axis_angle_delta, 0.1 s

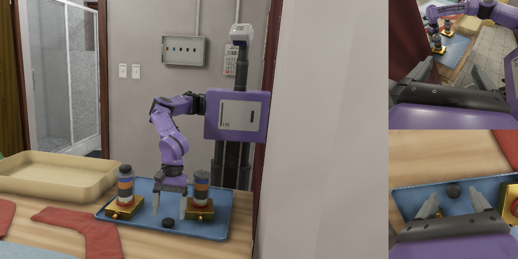R 699 -250 54, 17 -2 -99, -10 -100 0, 74. L 392 130 338, 26 -83 -49, -97 -24 -9, 94. Base. Camera 1495 -147 521, -97 -5 -24, -6 100 5

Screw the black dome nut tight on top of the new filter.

right position: 0.1 0.0 -0.8; gripper: 5.8
left position: 0.0 0.0 0.0
base: 0.0 0.0 0.0
